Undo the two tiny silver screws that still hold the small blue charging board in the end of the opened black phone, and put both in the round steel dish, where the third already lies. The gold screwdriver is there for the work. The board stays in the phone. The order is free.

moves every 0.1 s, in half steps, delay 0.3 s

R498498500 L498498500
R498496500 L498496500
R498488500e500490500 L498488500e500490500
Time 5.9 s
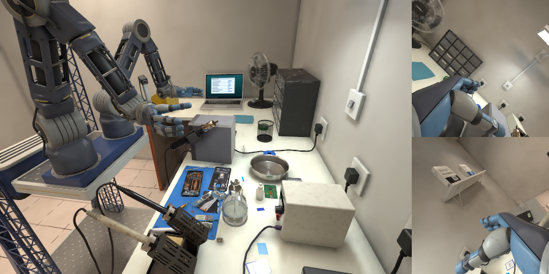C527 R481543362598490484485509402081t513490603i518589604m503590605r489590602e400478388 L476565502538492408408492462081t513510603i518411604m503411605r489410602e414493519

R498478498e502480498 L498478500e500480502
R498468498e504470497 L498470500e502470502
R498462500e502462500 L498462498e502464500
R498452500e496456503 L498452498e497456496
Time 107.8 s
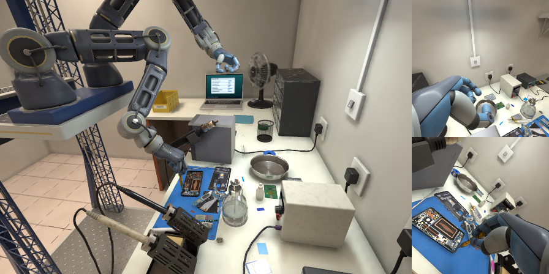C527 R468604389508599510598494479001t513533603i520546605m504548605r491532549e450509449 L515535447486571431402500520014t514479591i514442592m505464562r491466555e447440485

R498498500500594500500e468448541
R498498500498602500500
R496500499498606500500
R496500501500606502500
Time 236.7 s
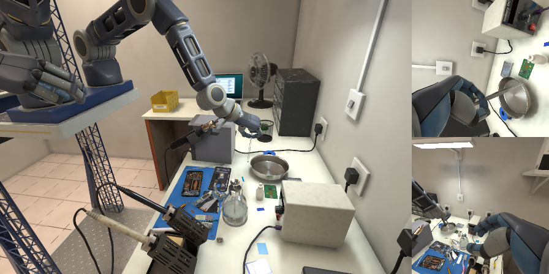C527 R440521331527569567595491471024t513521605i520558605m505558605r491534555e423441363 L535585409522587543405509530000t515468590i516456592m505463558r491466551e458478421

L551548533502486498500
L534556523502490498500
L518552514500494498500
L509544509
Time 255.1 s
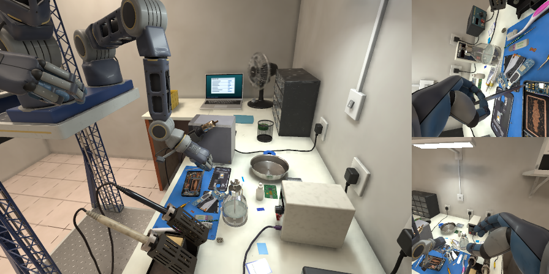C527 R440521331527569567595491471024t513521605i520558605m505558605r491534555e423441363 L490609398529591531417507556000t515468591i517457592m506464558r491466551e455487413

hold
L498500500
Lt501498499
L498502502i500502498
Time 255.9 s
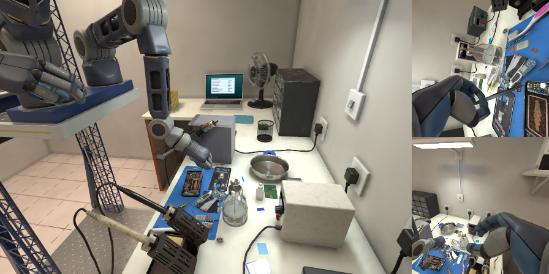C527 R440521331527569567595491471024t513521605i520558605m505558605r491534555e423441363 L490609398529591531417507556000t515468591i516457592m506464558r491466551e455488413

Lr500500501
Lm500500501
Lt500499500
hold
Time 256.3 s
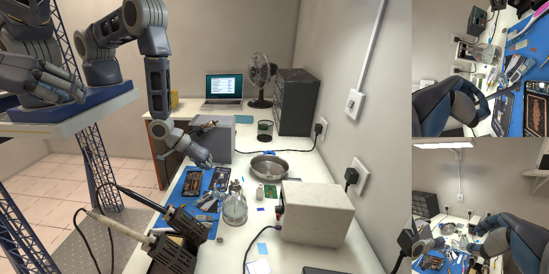C527 R440521331527569567595491471024t513521605i520558605m505558605r491534555e423441363 L490610398529591531417507556000t515469590i516456592m506464559r491466552e455488413

L498500502
L496502503
hold
hold
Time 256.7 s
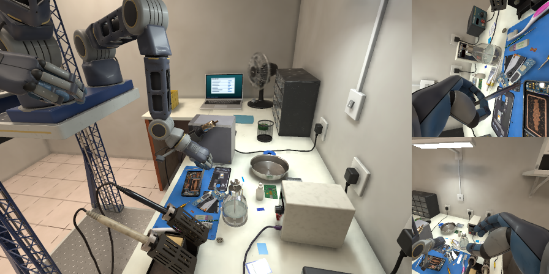C527 R440521331527569567595491471024t513521605i520558605m505558605r491534555e423441363 L490610398529591531417507556000t515469591i516456592m506464559r491466553e455488413

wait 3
L498502502
L496508503
L496508503
L496508503
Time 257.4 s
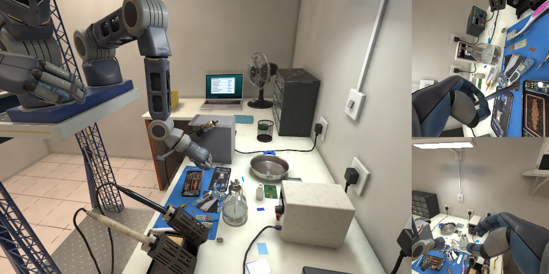C527 R440521331527569567595491471024t513521605i520558605m505558605r491534555e423441363 L490610398529591531417507556000t515469591i516456592m506464559r491466553e455488413

L498506502
L498504500
L498502500
hold
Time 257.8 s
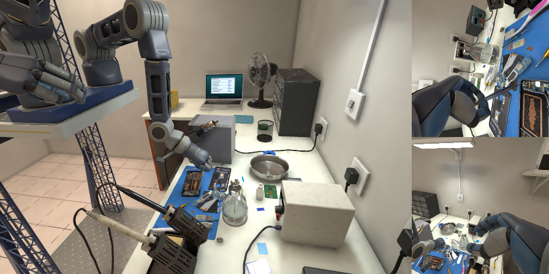C527 R440521331527569567595491471024t513521605i520558605m505558605r491534555e423441363 L490612399529591531417507556000t515469591i516456592m506464559r491466553e455491413

hold
hold
hold
L498500500
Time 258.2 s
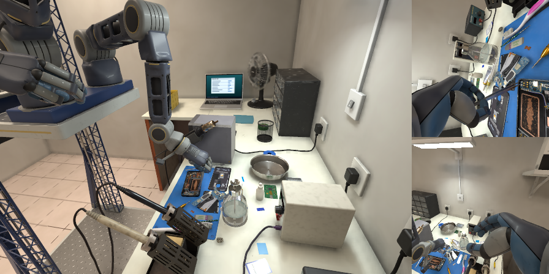C527 R440521331527569567595491471024t513521605i520558605m505558605r491534555e423441363 L490613398529591531417507556000t515469591i516456592m506464559r491466553e455491412

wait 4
L500498502t500497498i500502499
Li500503499m500500499r500500499
L500498500
L500498498m500499498
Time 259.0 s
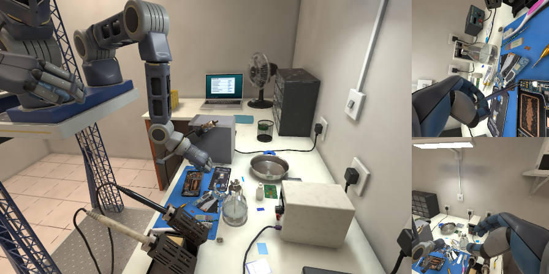C527 R440521331527569567595491471024t513521605i520558605m505558605r491534555e423441363 L490613398529591531417507556000t515469591i516456592m506464559r491466553e455491412

Lr500500499
L500498500
hold
L500498502
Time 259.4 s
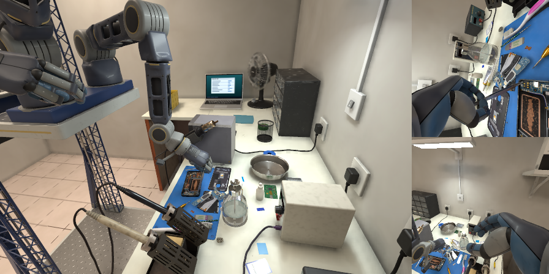C527 R440521331527569567595491471024t513521605i520558605m505558605r491534555e423441363 L490613398529591531417507556000t515469590i516457592m506463558r491466552e455491412

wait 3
L498496500t500498500
L498492500i500502499
L498490500t500499500m500500501
L498490500r500500501
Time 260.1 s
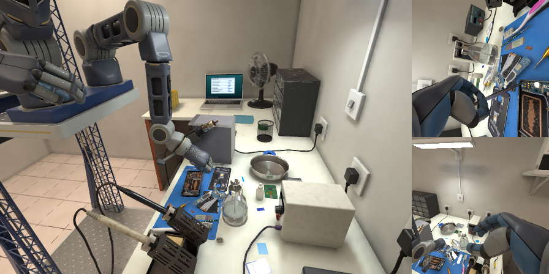C527 R440521331527569567595491471024t513521605i520558605m505558605r491534555e423441363 L490613398529591531417507556000t515469590i516457592m506463557r491466551e455491412

L498490500
L500490502i500501499m500500501
hold
Lr500500501
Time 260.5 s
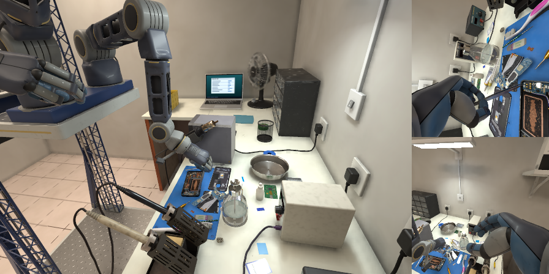C527 R440521331527569567595491471024t513521605i520558605m505558605r491534555e423441363 L490611398529591531417507556000t515469591i516456592m506463558r491466552e455490412

hold
Lm500500501
hold
L498498500
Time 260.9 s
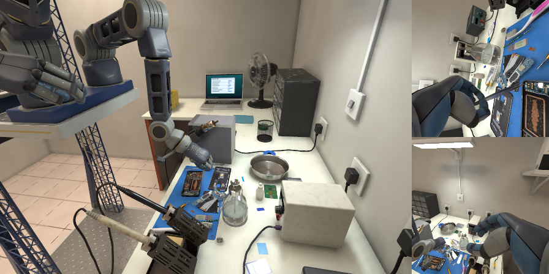C527 R440521331527569567595491471024t513521605i520558605m505558605r491534555e423441363 L490611398529591531417507556000t515469591i516456592m506463559r491466553e455489413

L498496500
hold
hold
hold
hold
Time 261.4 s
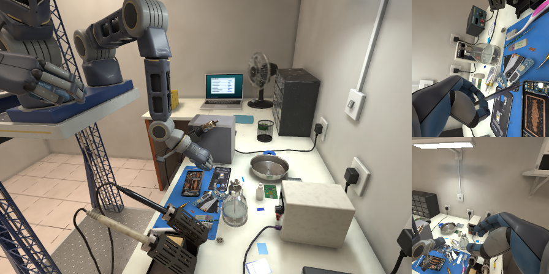C527 R440521331527569567595491471024t513521605i520558605m505558605r491534555e423441363 L490611398529591531417507556000t515469590i516456592m506463560r491466553e455489412

hold
L498502502
L499506504
L499508504
L498506502
L498504500
L498502500
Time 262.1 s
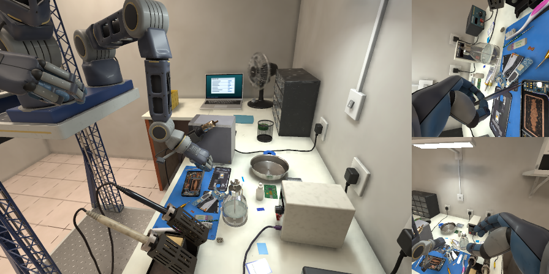C527 R440521331527569567595491471024t513521605i520558605m505558605r491534555e423441363 L490612398529591531417507556000t515469590i516456592m506463560r491466553e455490413

hold
L498500502
hold
hold
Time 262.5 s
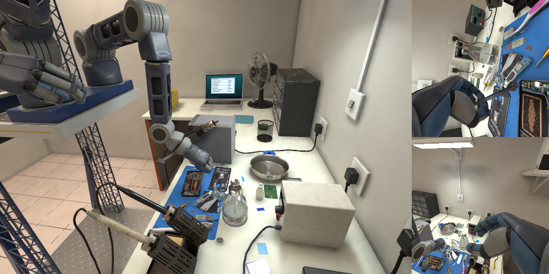C527 R440521331527569567595491471024t513521605i520558605m505558605r491534555e423441363 L490613398529591531417507556000t515469590i516456592m506463560r491466553e455491412

hold
L498498500
L498498498
hold
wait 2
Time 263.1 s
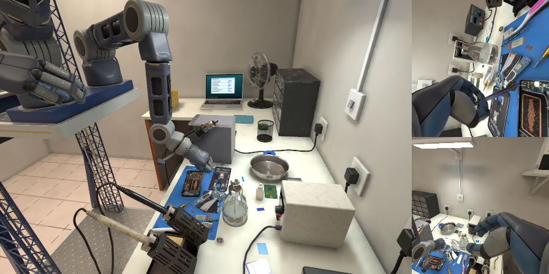C527 R440521331527569567595491471024t513521605i520558605m505558605r491534555e423441363 L490613398529591531417507556000t515469590i516456592m506463560r491466553e455491412

Lt501498499i501503499
L500498502
L500498500m500500499r500500499
L500498500
L500498500
hold
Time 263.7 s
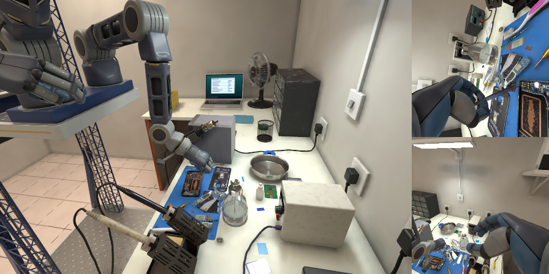C527 R440521331527569567595491471024t513521605i520558605m505558605r491534555e423441363 L490613398529591531417507556000t515469590i516457592m506463560r491466553e455491412

hold
hold
hold
L500498500t500497499i500502498m500500499r500500499
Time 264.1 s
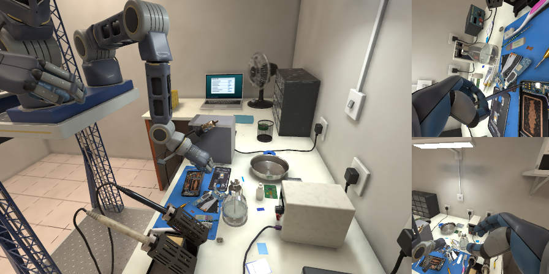C527 R440521331527569567595491471024t513521605i520558605m505558605r491534555e423441363 L491613398529591531417507556000t515469590i517457592m506463559r491466552e455491412

hold
hold
hold
hold
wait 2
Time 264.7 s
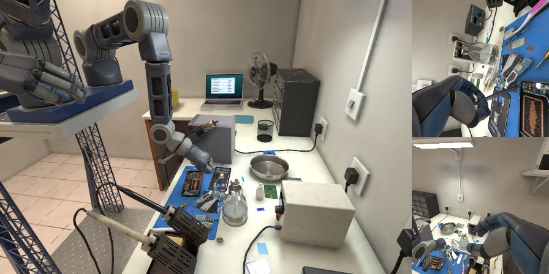C527 R440521331527569567595491471024t513521605i520558605m505558605r491534555e423441363 L491613398529591531417507556000t515468590i516456592m506463558r491466551e455491412

hold
L498496500
hold
L498496500
L498496500
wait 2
L498496500
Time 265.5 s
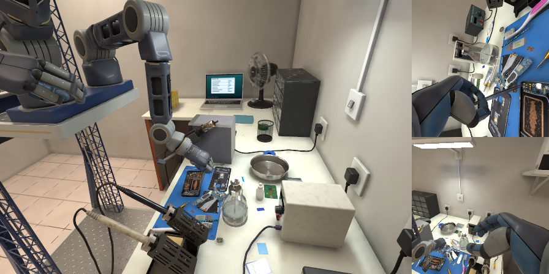C527 R440521331527569567595491471024t513521605i520558605m505558605r491534555e423441363 L491613397529591531417507556000t515468590i516456592m506463558r491466551e455491412

hold
L498496500
L498494502
L498492502
L498492502
